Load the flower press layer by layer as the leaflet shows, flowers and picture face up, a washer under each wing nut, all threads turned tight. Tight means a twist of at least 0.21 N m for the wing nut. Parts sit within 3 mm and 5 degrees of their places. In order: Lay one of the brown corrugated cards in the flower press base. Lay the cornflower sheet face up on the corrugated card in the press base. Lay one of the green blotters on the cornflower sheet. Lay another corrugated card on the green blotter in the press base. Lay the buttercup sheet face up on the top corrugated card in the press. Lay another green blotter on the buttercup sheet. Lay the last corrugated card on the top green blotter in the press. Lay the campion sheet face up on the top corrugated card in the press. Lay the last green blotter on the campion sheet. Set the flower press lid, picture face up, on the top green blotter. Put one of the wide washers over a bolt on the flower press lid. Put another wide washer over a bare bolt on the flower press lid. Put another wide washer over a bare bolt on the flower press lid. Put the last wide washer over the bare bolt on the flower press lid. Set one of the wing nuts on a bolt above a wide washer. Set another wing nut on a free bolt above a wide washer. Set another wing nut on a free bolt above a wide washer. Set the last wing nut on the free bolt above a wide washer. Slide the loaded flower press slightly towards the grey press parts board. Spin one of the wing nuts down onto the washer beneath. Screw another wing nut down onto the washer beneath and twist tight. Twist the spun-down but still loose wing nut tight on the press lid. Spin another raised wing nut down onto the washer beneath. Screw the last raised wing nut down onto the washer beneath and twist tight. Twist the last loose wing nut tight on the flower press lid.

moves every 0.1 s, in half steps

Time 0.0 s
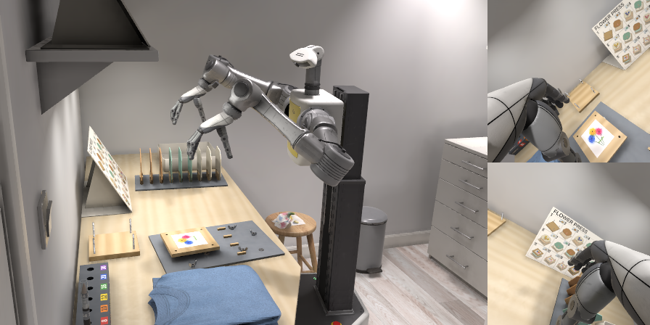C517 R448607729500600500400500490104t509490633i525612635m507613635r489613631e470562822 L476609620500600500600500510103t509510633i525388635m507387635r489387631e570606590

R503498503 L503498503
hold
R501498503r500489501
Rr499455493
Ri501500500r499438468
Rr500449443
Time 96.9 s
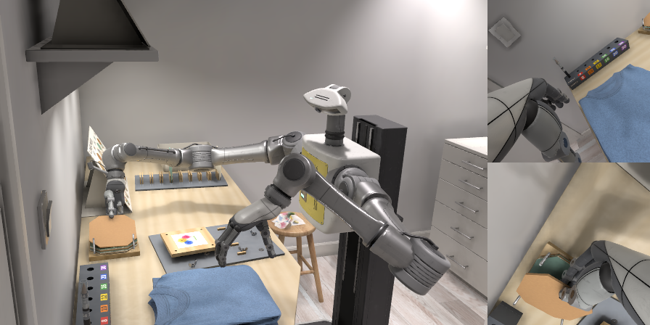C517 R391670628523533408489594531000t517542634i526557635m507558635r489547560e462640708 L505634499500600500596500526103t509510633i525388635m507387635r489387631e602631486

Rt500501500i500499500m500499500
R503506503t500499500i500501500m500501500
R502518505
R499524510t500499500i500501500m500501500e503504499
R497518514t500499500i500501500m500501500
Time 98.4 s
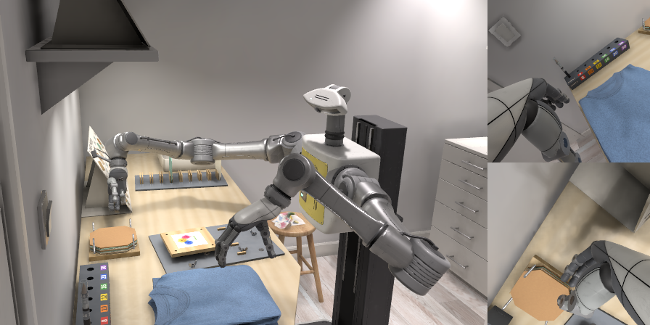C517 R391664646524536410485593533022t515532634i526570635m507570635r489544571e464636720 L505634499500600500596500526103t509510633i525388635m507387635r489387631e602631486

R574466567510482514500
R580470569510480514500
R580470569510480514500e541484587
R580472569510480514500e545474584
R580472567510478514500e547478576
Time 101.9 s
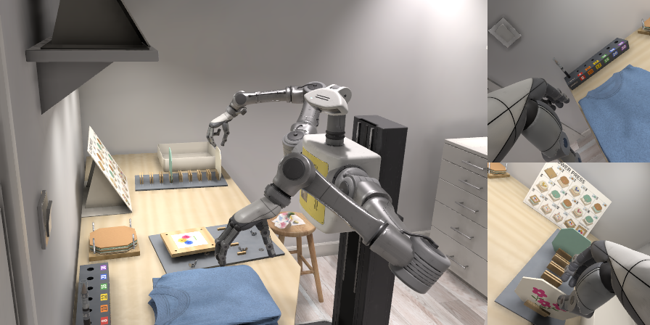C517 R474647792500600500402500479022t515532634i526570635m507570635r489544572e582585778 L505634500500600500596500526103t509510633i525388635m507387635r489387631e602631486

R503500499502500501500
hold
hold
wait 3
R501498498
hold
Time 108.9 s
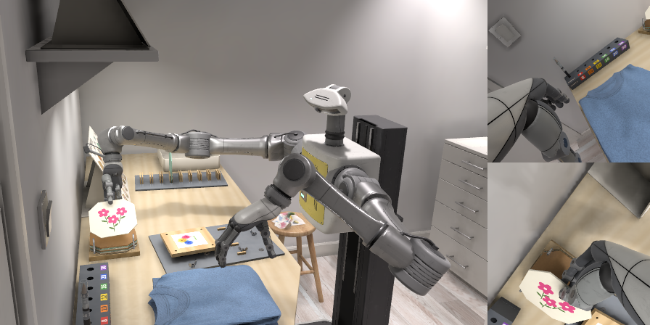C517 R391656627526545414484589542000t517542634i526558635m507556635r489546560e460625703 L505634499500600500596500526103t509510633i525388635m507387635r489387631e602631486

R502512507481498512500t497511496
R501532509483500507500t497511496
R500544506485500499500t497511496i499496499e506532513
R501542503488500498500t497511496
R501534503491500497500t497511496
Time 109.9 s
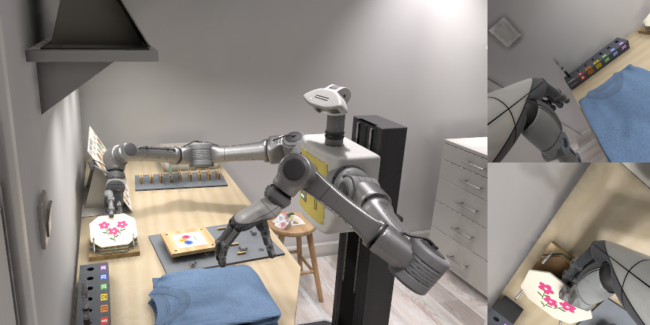C517 R390670628525530408483595526000t517542634i526558635m507556635r489546560e462638710 L505634499500600500596500526103t509510633i525388635m507387635r489387631e602631486

Rt497511496
Rt497511496
Rt497511496
Rt497511496
Rt497511496
Rt497511496
Rt497511496
R502498501t496511496
Rt496511496
Rt496511496
Rt497509497i499497498m499496498
R501500503t499503499i500499499m500499499
R501502503t500499500i500501500m501500500
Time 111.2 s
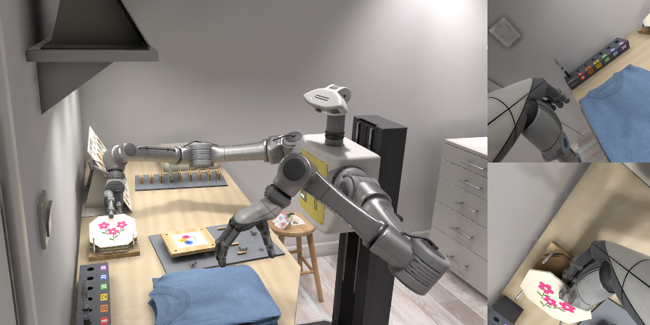C517 R390670627525530408483595527000t517542634i526559635m507557635r489546560e462638710 L505634499500600500596500526103t509510633i525388635m507387635r489387631e602631486

R501510504m500501500
R499520508t500499500i500501500
R499522515i500501500m500501500
R498516518t500498500i500503500m500503500
R497508520t499494500i500506500m500508500r500499503
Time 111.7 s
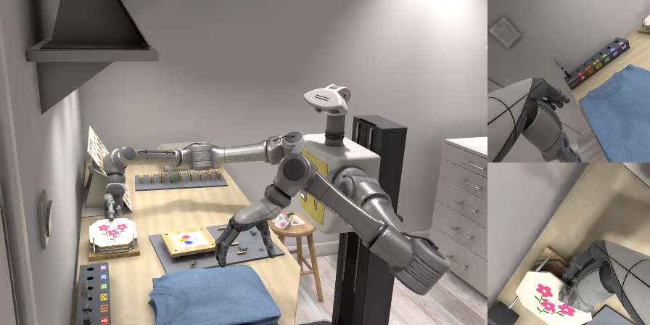C517 R389674630525530408483595526004t517539634i526562635m507558635r489546560e462640710 L505634499500600500596500526103t509510633i525388635m507387635r489387631e602631486

R497504520t498490500i500509500m500515500r500498506
R496496524t499493500r500497507
R494488528t500497500m500508500r500499506
R492476535m500502500r500500505
R490460541m500498500
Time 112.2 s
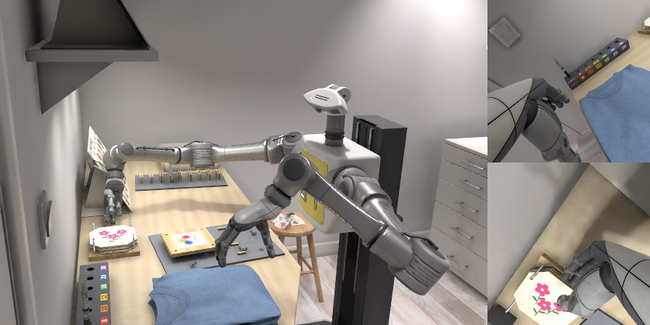C517 R387673636525530408483595527023t515531634i526570635m507572635r489544569e462638713 L505634499500600500596500526103t509510633i525388635m507387635r489387631e602631486

R492434535
R498408525499500502500
R506408532502496505500
R514424550506490508500
R523446572510484514500e510462548
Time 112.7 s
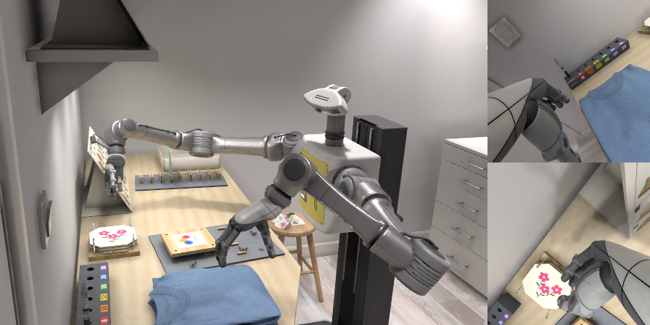C517 R388651648528534410477593529022t515531634i526570635m507570635r489544571e462628718 L505634499500600500596500526103t509510633i525388635m507387635r489387631e602631486

R532460590515478518500e518472562
R535468597516476521500e523482566
R535472597516476521500e525482566
R535472597516476521500
R535470597516476521500
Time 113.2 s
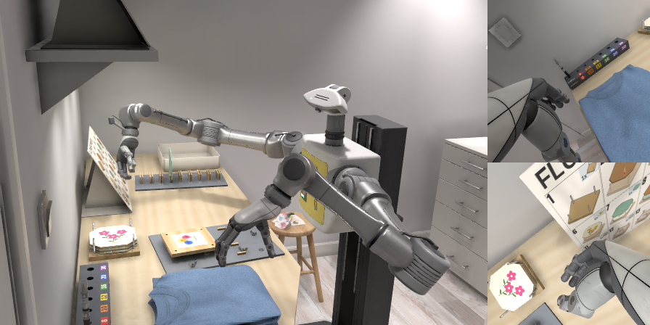C517 R396644672536552423455582534022t515531634i526570635m507570635r489544571e470621738 L505634499500600500596500526103t509510633i525388635m507387635r489387631e602631486

R537470598516476521500
R538470596516476521500
R538470596516476521500
R538470596516476521500
R538472596516476521500
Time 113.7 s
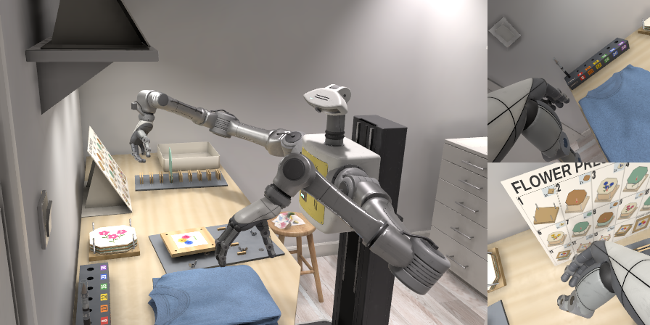C517 R407636702539572442430563532022t515531634i526570635m507570635r489544571e482616756 L505634499500600500596500526103t509510633i525388635m507387635r489387631e602631486

R536472596516476521500
R537470594516476521500
R539472594516476521500
R541470595516476521500
R541472595516476521500e569462544
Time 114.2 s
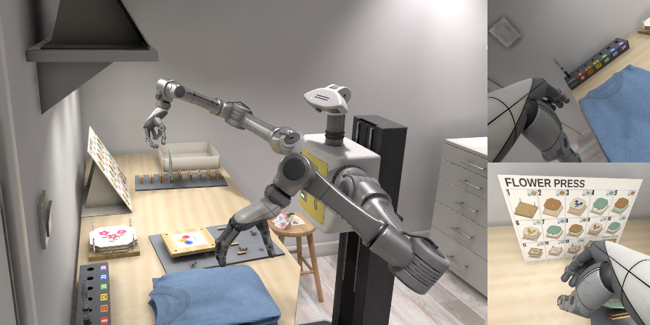C517 R417630729533587463413543523022t515531634i526570635m507570635r489544571e499609771 L505634499500600500596500526103t509510633i525388635m507387635r489387631e602631486

R537474594516478521500
R537476594518478521500
R529486593517476523500
R520500592515474522500
R510516591515472522500
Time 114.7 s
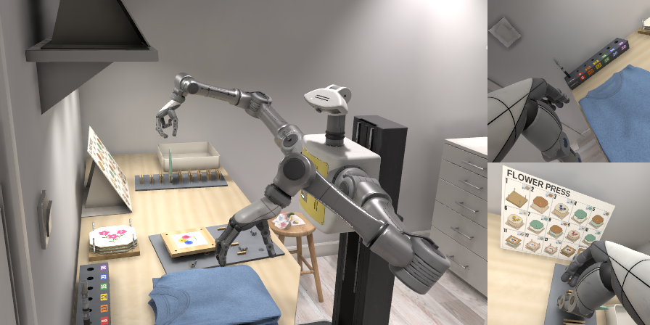C517 R423627756520597483402521506022t515531634i526570635m507570635r489544571e520597780 L505634500500600500596500526103t509510633i525388635m507387635r489387631e602631486

R500530589515470524500
R494542589515468524500
R489552585515470524500
R490564569512476521500
R494572547508484513500
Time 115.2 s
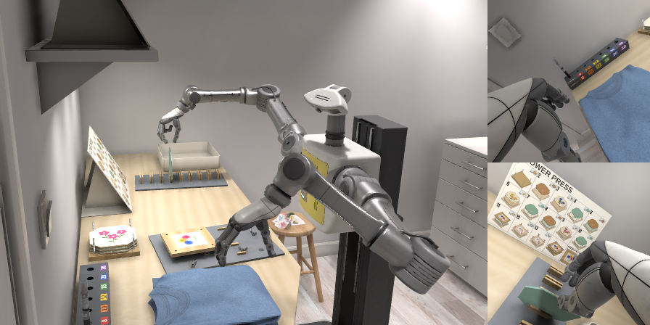C517 R420642778502600499402502481022t515531634i526570635m507570635r489544571e531590781 L505634500500600500596500526103t509510633i525388635m507387635r489387631e602631486

R498550525504492508500
R500520506
R503502499502500501500
hold
hold
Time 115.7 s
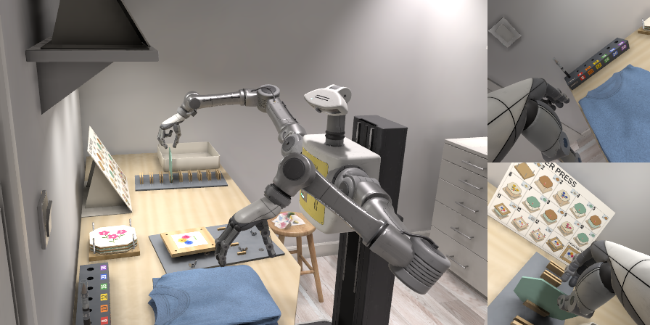C517 R419647780500600500402500479022t515531634i526570635m507570635r489544571e531590781 L505634500500600500596500526103t509510633i525388635m507387635r489387631e602631486

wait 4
R503496497
hold
hold
hold
R502524501500498500500t500503500i500498500m500498500
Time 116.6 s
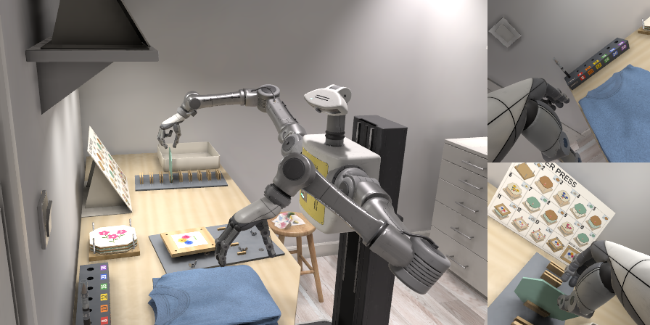C517 R419646779500600500402500479022t515531634i526570635m507570635r489544571e531590781 L505634500500600500596500526103t509510633i525388635m507387635r489387631e602631486

R502544501t501505500i500496500m500496500
R502536501i500496500
R503514499t501504500i500496500m500496500
R504502499t501504500i500496500m500496500
Rt501504500i500495500m500496500
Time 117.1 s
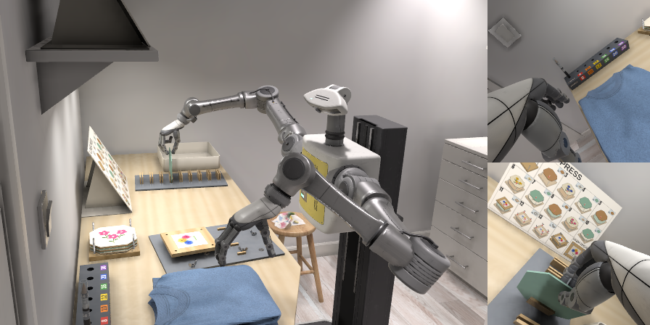C517 R420654779500600500402500478010t516538634i526564635m507564635r489544571e531591781 L505634500500600500596500526103t509510633i525388635m507387635r489387631e602631486

Rt501504500i500495500m500496500
R501490498t501504500i500495500m500496500
R502454494t501504500i500495500m500496500
R503416486499504497500t500502500i500495500m500496500
R508410458493514489500t500501500i499498500m499500500
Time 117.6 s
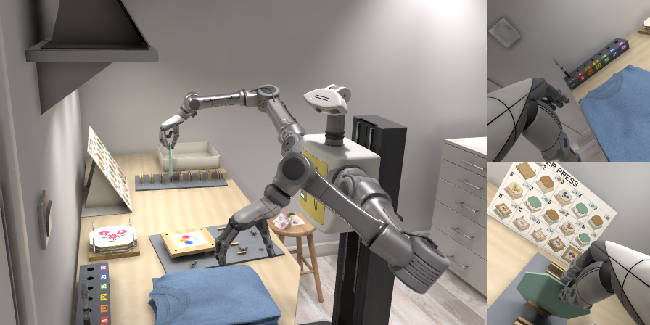C517 R420645778501600500402501479001t517541635i526558636m507559635r489544571e531590781 L505634500500600500596500526103t509510633i525388635m507387635r489387631e602631486

R514426431490526481500t501506498i499497499m500499499
R516438419487530476500t501512496i499496498m500497498r500500497
R514444414485530476500t501514495i499494497m500494497
R507456413487530476500t501513495i498494497r500500497
R500470411487528476500t501513495i498493497m499493497r500500497e431542486
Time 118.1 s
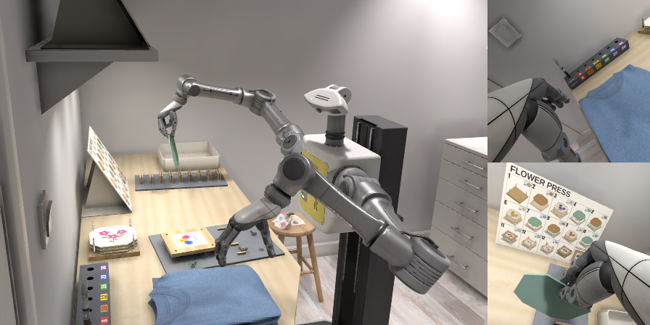C517 R423628756519597486402520505000t517543634i526557636m507559635r489544568e523596781 L505634499500600500596500526103t509510633i525388635m507387635r489387631e602631486

R491488406487526478500t501512496r500500497e423542479
R484502403488524481500t501512496r500501497
R478518401490524481500t501512496m499495498r500501497
R475524402490522481500t501513496r500501497
R473526401490522481500t501513496r500501497
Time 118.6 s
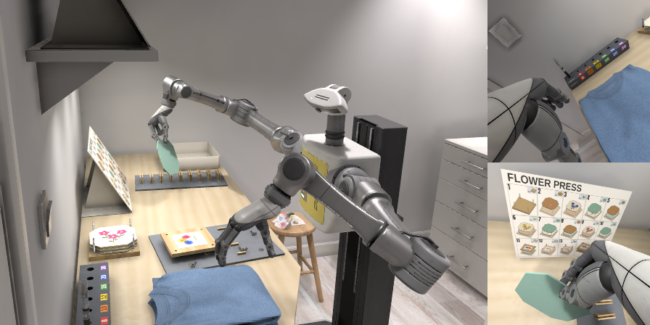C517 R419630729531590469411539524000t517543634i526557635m506558635r489545563e502607773 L505634499500600500596500526103t509510633i525388635m507387635r489387631e602631486

R473526401490522481500t501513495
R472526401489522483500t501513495m500494497r500501498
R473526401489524483500t501512495r500501499
R475528402489524483500t500512495
R475528402489522483500t500512496
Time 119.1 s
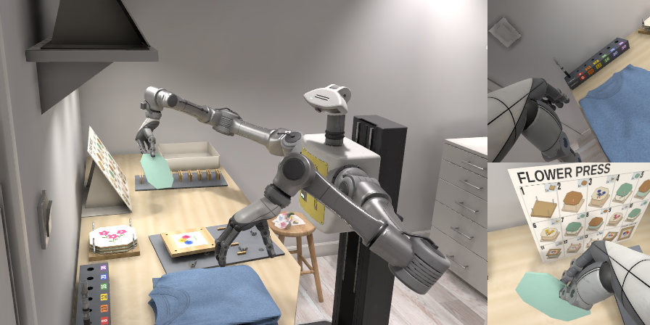C517 R412636704537581455424554536000t517543634i526557635m506558635r489547560e484615758 L505634499500600500596500526103t509510633i525388635m507387635r489387631e602631486

R473526403489522483500t500513496
R473526403489524483500t500513496m500495498
R475526402489524483500t500513496
R477526405489524483500t500513496
R475526404489524483500t500513495e458512426
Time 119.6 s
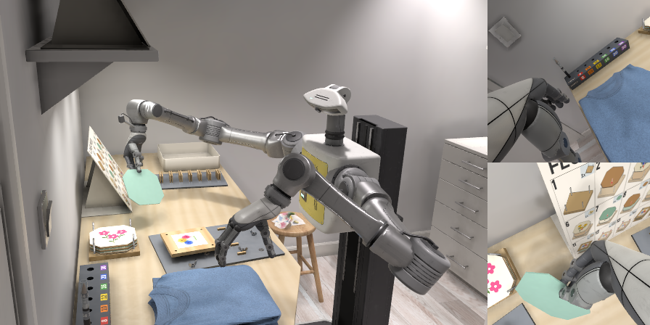C517 R403644673538568437446571545000t517543634i526557635m507558635r489547560e470621739 L505634499500600500596500526103t509510633i525388635m507387635r489387631e602631486

R475526404489524483500t500513495
R475526402491524484500t500512495
R475528402491524484500t500512496
R475526402489522483500t500512496
R477528405489524483500t500513496
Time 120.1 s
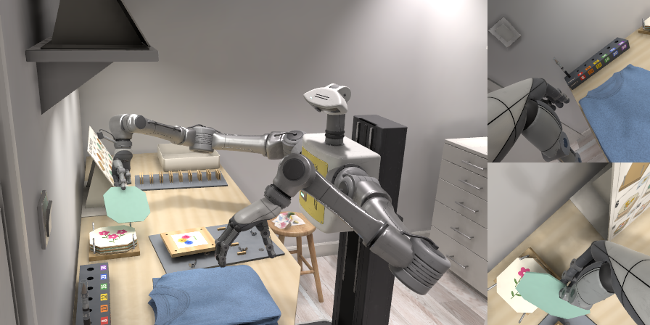C517 R396651645533556424470583547000t517543634i526557635m507558635r489547560e462624717 L505634499500600500596500526103t509510633i525388635m507387635r489387631e602631486

R477526405488524485500t500513495
R478524414490522486500t500513495
R487514447494514492500t500513496
R498504482t500512496
Rt500513496
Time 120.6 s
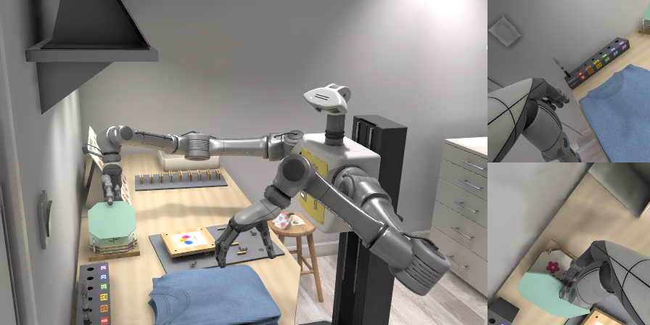C517 R391657626527547416486588545000t517543634i526557635m507558635r489547560e459626700 L505635499500600500596500526103t509510633i525388635m507387635r489387631e602631486

Rt500513495
Rt500513496
Rt500513496m499494497
Rt500512496
Rt500513495
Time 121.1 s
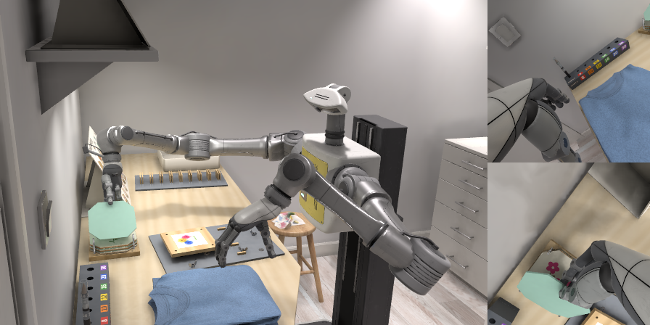C517 R391656626527547416486588545000t517543635i526557635m507558635r489547560e459626700 L505634499500600500596500526103t509510633i525388635m507387635r489387631e602631486

R502498505t500513495
R502498507t500513495
Rt499513495
Rt499513495
Rt499513495
Rt499513496
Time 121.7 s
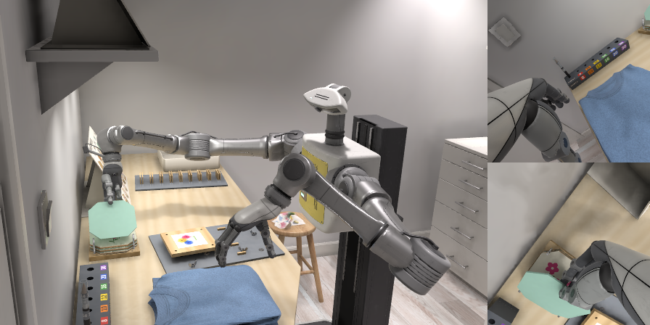C517 R391656627526547416486588545000t517543634i526557635m506558635r489547560e459626700 L505634499500600500596500526103t509510633i525388635m507387635r489387631e602631486

R502500505492502497500t499513496
R501504509481504493500t499513496
R500516513477504494500t499513495
R500532513482502496500t499513495
R502540507487500495500t499513495
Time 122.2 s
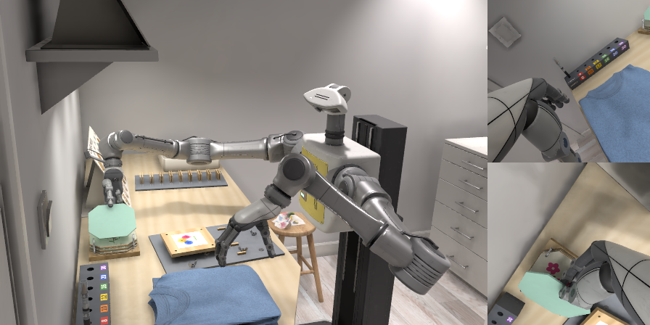C517 R390661629526534410491594532000t517543634i526557635m506558635r489547560e460632705 L505634499500600500596500526103t509510633i525388635m507387635r489387631e602631486

R503538503491500497500t499513495
R501532503490500499500t499513495
R503528503492500499500t499513496
R503520503494500498500t499513496
R502510501t499513496
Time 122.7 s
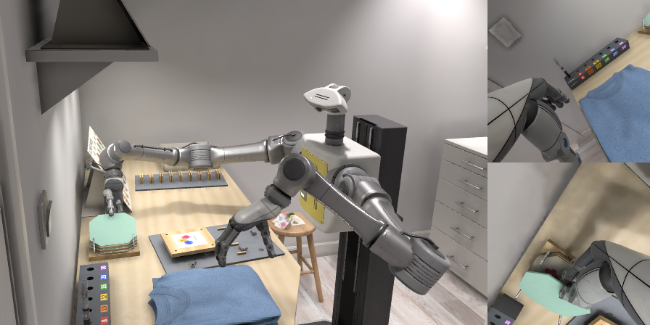C517 R390669629527527408493596526000t517543635i526557635m506558635r489547560e461638705 L505634499500600500596500526103t509510633i525388635m507387635r489387631e602631486

R502502501t499513495
Rt498513495
Rt498513495
Rt498513495
Rt498513496
Rt499507498i499497499m500497499
Rt500501500i500501500m500499500
R503506503t500499500m500501500
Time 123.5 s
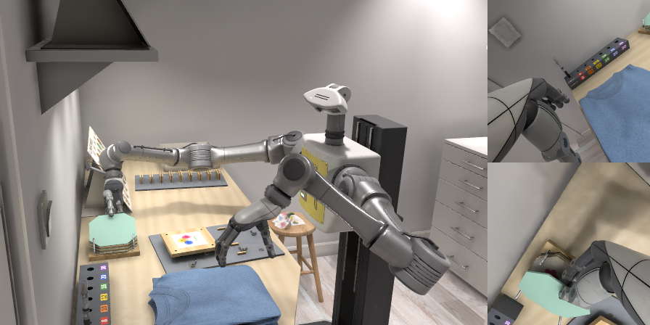C517 R390669628527527408493596526000t517542635i526559636m506558635r489547560e461638705 L505634499500600500596500526103t509510633i525388635m507387635r489387631e602631486

R503518503
R500524506t500499500i500501500m500501500e501504496
R498518512m500501500
R498508518t499495500i500505500m500505500
R498506518t499491499i500508500m500512501r500498505
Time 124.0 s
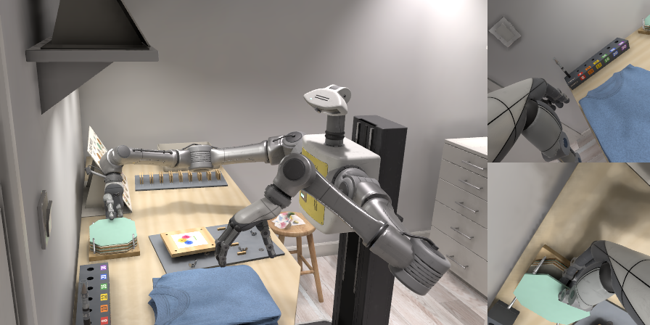C517 R390674630527527408493596526004t517539635i526561636m506559634r489547560e461639706 L505634499500600500596500526103t509510633i525388635m507387635r489387631e602631486

R497502520t499491499i500509500m500515501
R497494520502500501500t499495500r500499506
R496482524509500503500t500499500m501506500r500499506
R495466526519500507500m501498500r500499505
R513454528526498511500r500499504
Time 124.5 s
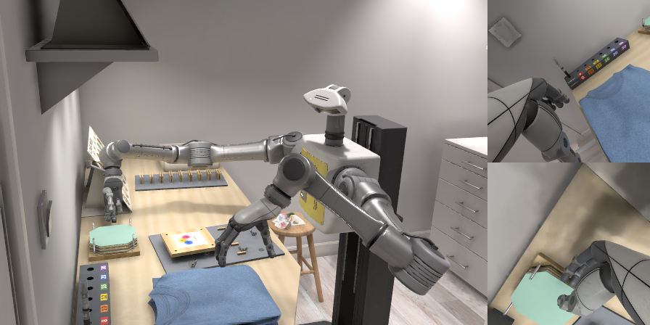C517 R388671636526534410491594533023t515532634i526570636m507573635r489544569e461636707 L505634499500600500596500526103t509510633i525388635m507387635r489387631e602631486

R545448529531494515500m500497500
R558450535529484519500
R551458541522472523500
R542468544517464525500
R538472548514460526500
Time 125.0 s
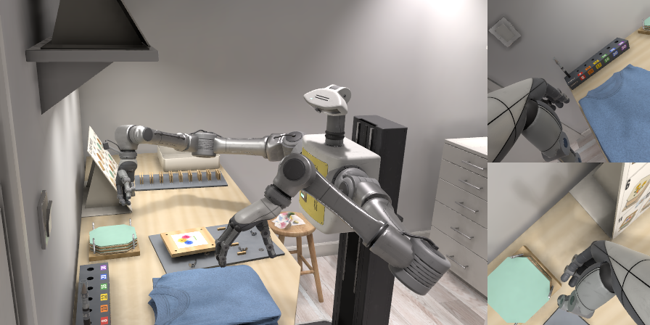C517 R400660647531560426465580549022t515532634i526570636m507570635r489543571e464630723 L505634499500600500596500526103t509510633i525388635m507387635r489387631e602631486

R538472548512460526500
R538470549512458526500
R538470549512458526500
R538470548511460527500e522478550
R538472548512460526500
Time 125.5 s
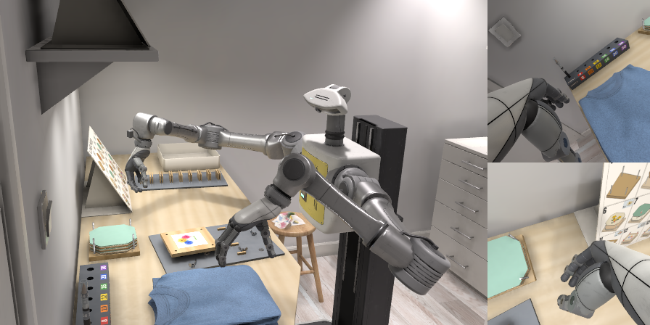C517 R411653662538578450427558536022t515532634i526570636m507570635r489543571e470625739 L505634499500600500596500526103t509510633i525388635m507387635r489387631e602631486

R538472548512460526500
R538472548512460526500
R540470548512460526500
R541472546512460526500
R541472546512460526500
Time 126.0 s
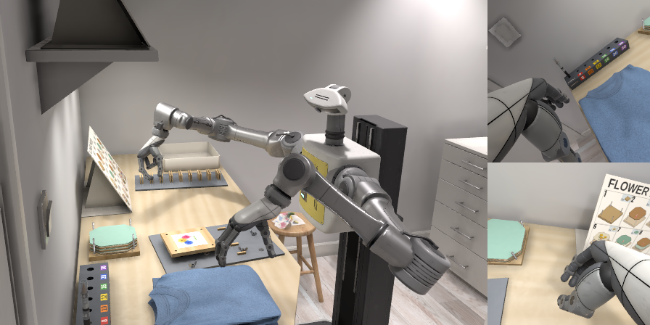C517 R421646675530592474406533509022t515532634i526570636m507570635r489543571e480620754 L505634499500600500596500526103t509510633i525388635m507387635r489387631e602631486

R540472548512460526500
R540472548512460526500
R540474548512460526500
R543474547512460526500
R543474547512460526500
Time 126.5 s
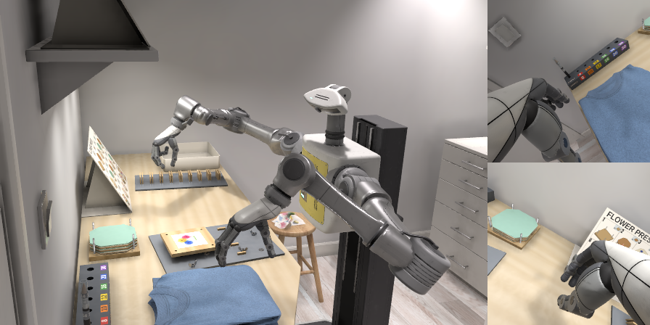C517 R430640688513599493403511478022t515532634i526570636m507570635r489543571e496614769 L505634499500600500596500526103t509510633i525388635m507387635r489387631e602631486

R542474549510462525500
R533480539508472520500
R517490519503486510500
hold
R497500501501500498500
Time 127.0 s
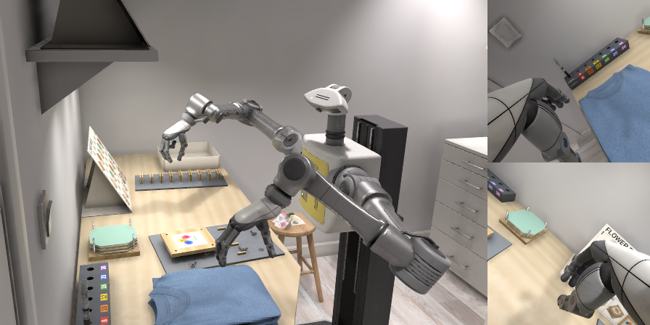C517 R436636695499600500409500458022t515532634i526570636m507570635r489543571e510606777 L505634499500600500596500526103t509510633i525388635m507387635r489387631e602631486

hold
R504498501
hold
hold
Lr500509501
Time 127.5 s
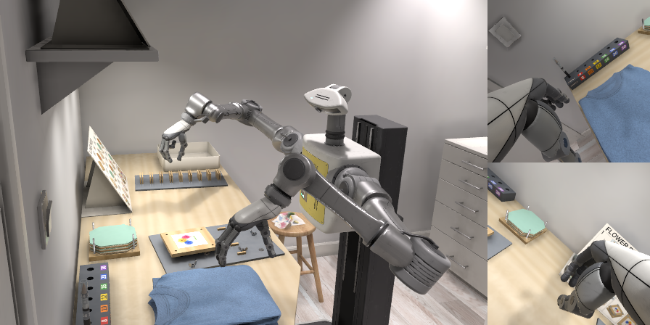C517 R436636695500600501409500458022t515532634i526570636m507570635r489543571e510606777 L505634499500600500596500526103t509510633i525388635m507387635r489387631e602631486

Lr499540495
Li501500500r500565467
Lr500553446
Lr502524454
Lr501504477
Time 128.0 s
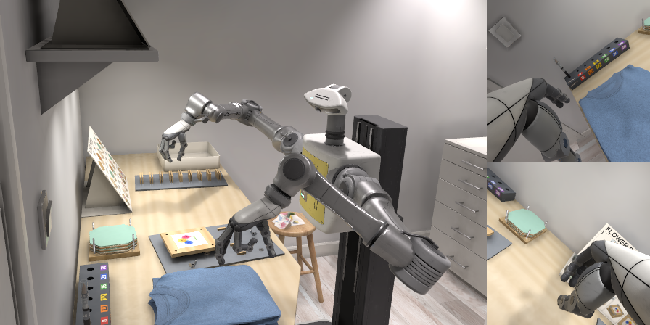C517 R436636695500600501409500458022t515532634i526570636m507570635r489543571e509606777 L505634499500600500596500526103t509510633i526388635m507387635r489457581e602631486

Lr501501493
Lr500499495
R502496501 L502496501
R502490501e500490500 L502490501
R502484501e500482500 L502484501e498484499
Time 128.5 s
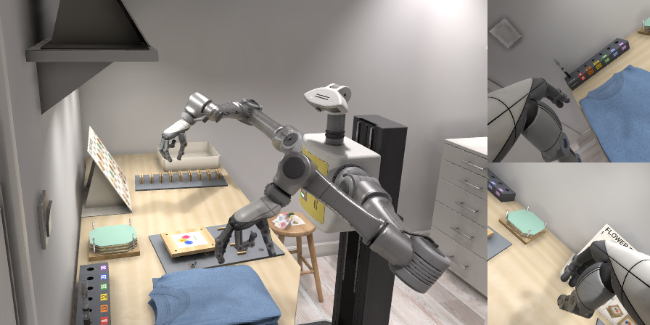C517 R436635695500600501409500458022t515532634i526570636m507570635r489543571e510605777 L505633499500600500596500526103t509510633i526388635m507387635r489456572e602630486

R504476501e498478499 L504476501e498478499
R502470501e498474499 L504470501e499472502
R501462503e496468499 L502462501e498464499
R501456503e496464499 L502456501e498456499
R502450501e494462498 L502450501e498450499
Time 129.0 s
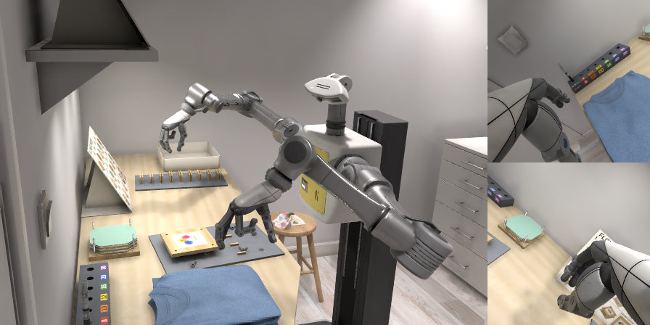C517 R436625695500600501409500458022t515532634i526570636m507570635r489543571e510596777 L505623499500600500596500526103t509510633i526388635m507387635r489456572e602621486

R502448501e494462498 L502450501e498452499
R502456501e496462499 L502456501e498456499
R502462501e498464499 L502460501e498460499
R502464501e498468499 L503464503e498464499
R504468501e496472499 L503468503e498468499
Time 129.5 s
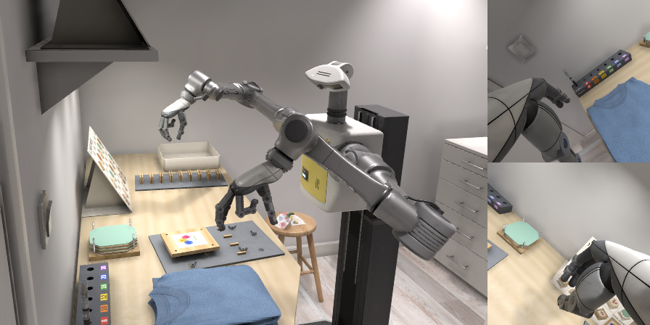C517 R436614695500600501409500458022t515532634i526570636m507570635r489543571e510586777 L505612499500600500596500526103t509510633i526388635m507387635r489456572e602610486

R504466501e496470501 L502466501e498466499
R502462501e496464499 L502460501e500460500
R502460501e496464499 L502460501e500460500
R502460501e496466499 L504462501e498462499
R502462501e496466499 L504462501e498462499
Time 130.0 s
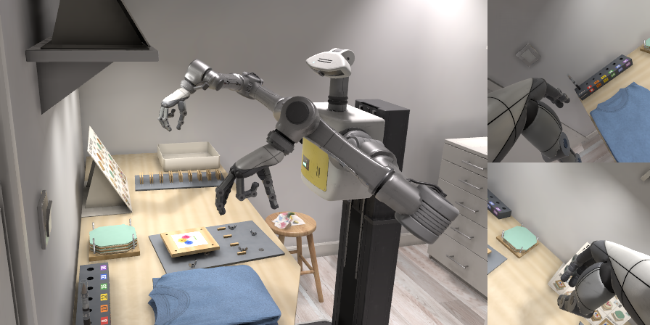C517 R436604695500600501409500458022t515532634i526570636m507570635r489543571e509576777 L505602499500600500596500526103t509510633i526388635m507387635r489456572e602600486

R501462503e496466499 L502460501e498462499
R503460503e498464499 L502460501e498460499
R504464501e498466499 L502464501e500462500
R502464501e496470499 L504464501e498464499
R502468501e494472498 L504468501e498468499
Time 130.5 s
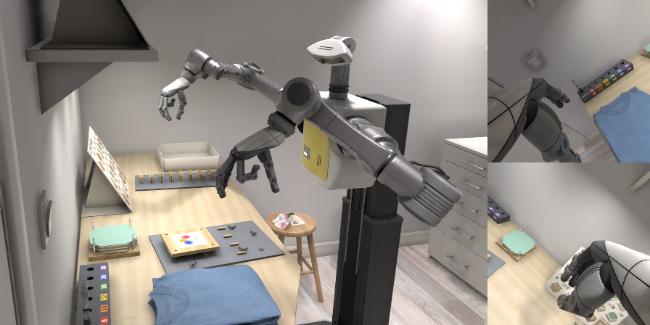C517 R436594695500600501409500458022t515532634i526570636m507570635r489543571e510566777 L505592499500600500596500526103t509510633i526388635m507387635r489456572e602590486

R502468501e496470499 L502466501e498466499
R502466501e496470499 L502466501e498464499
R504466501e496472499 L502466501e498466499
R504464501e496472499 L503464503e498464499
R501468503e496474499 L503468503e498468499
